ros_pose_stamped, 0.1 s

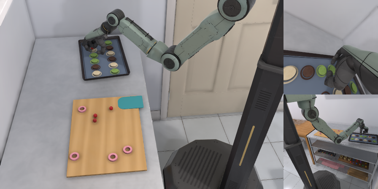R 758 5 848, 3 0 -100, 100 8 3, 15, tips 22 32 129, 23 81 131, 8 52 90, -14 49 79. Base. Camera -112 1126 1796, 35 -66 -67, -89 -46 0
pose: {position: {x: 0.7585, y: 0.0049, z: 0.8481}, orientation: {x: 0.677, y: 0.735, z: 0.011, w: 0.011}}
gripper: {position: 0.0148}
thumb: {thumb_x: 0.0218, thumb_y: 0.0324, thumb_z: 0.1290}
index: {index_x: 0.0230, index_y: 0.0805, index_z: 0.1308}
middle: {middle_x: 0.0081, middle_y: 0.0521, middle_z: 0.0897}
ring: {ring_x: -0.0135, ring_y: 0.0485, ring_z: 0.0794}
base: {forward: 0.0000, left: 0.0000, turn_left: 0.000}

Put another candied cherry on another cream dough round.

pose: {position: {x: 0.7207, y: 0.0451, z: 0.8479}, orientation: {x: 0.677, y: 0.736, z: 0.008, w: 0.007}}
gripper: {position: 0.0145}
thumb: {thumb_x: 0.0220, thumb_y: 0.0328, thumb_z: 0.1290}
index: {index_x: 0.0230, index_y: 0.0806, index_z: 0.1307}
middle: {middle_x: 0.0081, middle_y: 0.0522, middle_z: 0.0891}
ring: {ring_x: -0.0135, ring_y: 0.0485, ring_z: 0.0795}
